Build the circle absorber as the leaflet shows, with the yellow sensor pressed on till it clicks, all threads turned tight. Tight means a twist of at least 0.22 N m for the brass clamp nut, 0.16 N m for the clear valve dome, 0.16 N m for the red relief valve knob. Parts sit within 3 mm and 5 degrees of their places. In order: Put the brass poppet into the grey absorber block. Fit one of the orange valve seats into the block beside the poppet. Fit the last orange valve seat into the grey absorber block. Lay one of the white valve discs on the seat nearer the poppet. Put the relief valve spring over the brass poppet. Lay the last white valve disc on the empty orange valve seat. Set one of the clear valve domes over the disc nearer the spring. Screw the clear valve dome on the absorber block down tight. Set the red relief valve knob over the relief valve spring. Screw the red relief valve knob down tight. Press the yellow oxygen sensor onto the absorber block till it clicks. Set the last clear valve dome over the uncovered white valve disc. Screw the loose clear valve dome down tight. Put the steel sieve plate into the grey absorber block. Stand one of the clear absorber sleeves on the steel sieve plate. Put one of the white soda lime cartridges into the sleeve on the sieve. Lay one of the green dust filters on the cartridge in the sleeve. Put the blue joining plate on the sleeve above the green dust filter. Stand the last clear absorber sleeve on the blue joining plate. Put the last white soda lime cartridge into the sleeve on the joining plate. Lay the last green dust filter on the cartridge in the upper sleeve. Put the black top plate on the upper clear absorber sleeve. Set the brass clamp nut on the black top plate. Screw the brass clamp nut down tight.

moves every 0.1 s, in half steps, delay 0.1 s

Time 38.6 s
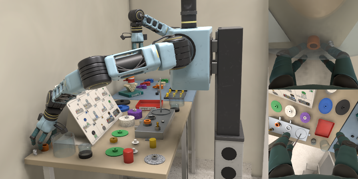C513 R502545634500600500497500600112t519434631i519566631m481566631r481434631e564523665 L393617528456588517464500407031t519524631i519477630m481477630r481524630e465536468

Lt500502500i500499500m500504500r500496500
Lt500497499i500504499m500503499r500497499
Lt500493498i500510498m500507498r500493498
Lt500489497i500515496m500511496r500489496
Lt500490497
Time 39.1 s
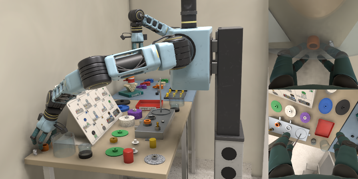C513 R502545634500600500497500600112t519434631i519566631m481566631r481434631e564523665 L393617528456588517464500407028t519522631i519477631m481482630r481519630e465535468

Lt500490497i500515495m500508497r500492497
L504494498r500496499
L504490498
L501484497e498488501
L502478499
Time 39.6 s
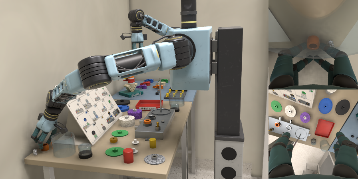C513 R502545634500600500497500600112t519434631i519566631m481566631r481434631e564523665 L393616528456588517464500407027t519521631i519478631m481492627r481508627e465535468

L502474499
L502472499
L501476497
L503480497
L503484497
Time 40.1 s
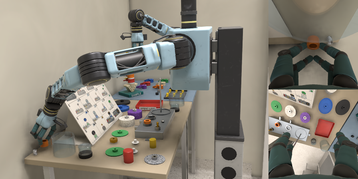C513 R502545634500600500497500600112t519434631i519566631m481566631r481434631e564523665 L393612528456588517464500407027t519521631i519478631m481492627r481508627e465532467

hold
hold
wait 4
L503498501
hold
hold
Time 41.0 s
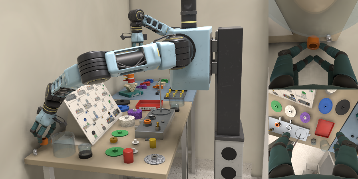C513 R502545634500600500497500600112t519434631i519566631m481566631r481434631e564523665 L393610528456588517464500407027t519521631i519478631m481492627r481508627e465531466

hold
L506474495500504500500
L509444491500508500500
L518406483500514500500
L527382477500518500500
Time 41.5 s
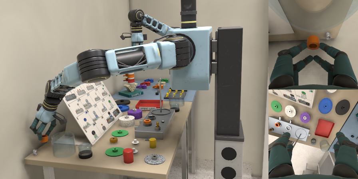C513 R502545634500600500497500600112t519434631i519566631m481566631r481434631e564523665 L394603527456588518461500408027t519521631i519478631m481492627r481508627e466528463

L537368474500520500500e526446437
L545362477499522498500e530448440
L553362480499522498500e533452443
L558366482499522498500e537454446
L567370487500524500500
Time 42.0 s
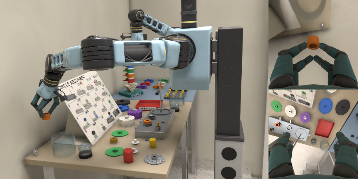C513 R502545634500600500497500600112t519434631i519566631m481566631r481434631e564523665 L403575523460588524448500415027t519521631i519478631m481492627r481508627e472518449

L575374492500524500500
L586380500499524498500
L596388506499522498500
L603400514499522498500
L611410521499522498500
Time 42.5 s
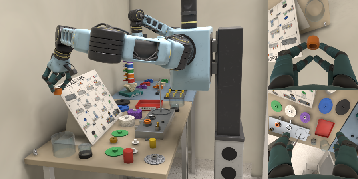C513 R502545634500600500497500600112t519434631i519566631m481566631r481434631e564524665 L420551523464588531435500424027t519521631i519478631m481493627r481508627e480512441

L620424531501524497500
L627436536501524497500e516474492
L630448543499524498500
L633458549499522498500
L633470553499522498500
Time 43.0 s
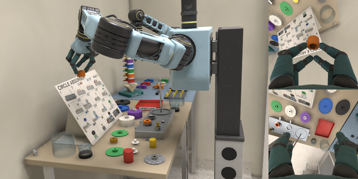C513 R502545634500600500497500600112t519434631i519566631m481566631r481434631e563524665 L446538530469588536424500435027t519521631i519478631m481493627r481508627e483506439

L632482558501524497500
L633492560501524497500
L633502564501524497500
L630512568499524498500e479456554
L628522571501524497500
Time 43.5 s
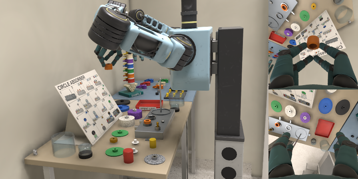C513 R502545634500600500497500600112t519434631i519566631m481566631r481434631e563524665 L473536543476588540414500448027t519521631i519478631m481493627r481508627e480500446

L623534571502524499500
L619544573501524497500
L613556573501524497500
L605568575501524497500
L594582575502524499500
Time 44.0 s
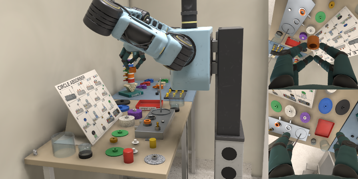C513 R502545634500600500497500600112t519434631i519566631m481566631r481434631e563524665 L496546558483589543407500463027t519521631i519478631m481493627r481508627e475491465

L583594574502524499500e478492629
L570606571501524497500e483508629
L558614568501522497500
L546622562501522497500
L536626558502522499500
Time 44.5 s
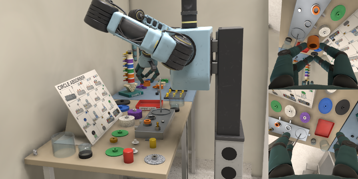C513 R503545634500600500497500600112t519434631i519566631m481566631r481434631e563524665 L510567574490589545402500478027t519521631i519478631m481493627r481508627e471493492

L525630554504524498500e492570596
L519632551504524498500e485592577
L510624541502522499500e480616553
L506610532502518499500e479622530
L502588519501512502500e485602516
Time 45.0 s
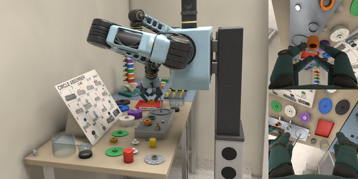C513 R503545634500600500497500600112t519434631i519566631m481566631r481434631e563523665 L514593584498589546400501494027t519521631i519478631m481493627r481508627e468512507

L502568510503508501500e493568510
L503542503e498538505
hold
hold
hold
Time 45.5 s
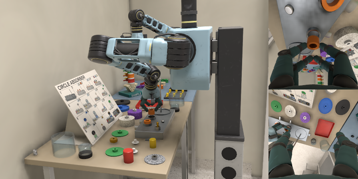C513 R503545634500600500497500600112t519434631i519566631m481566631r481434631e564523665 L514602586499588547400501497027t519521631i519478631m481493627r481508627e467521509

hold
hold
hold
L501500497
Lt500491498i500516494
L500500496
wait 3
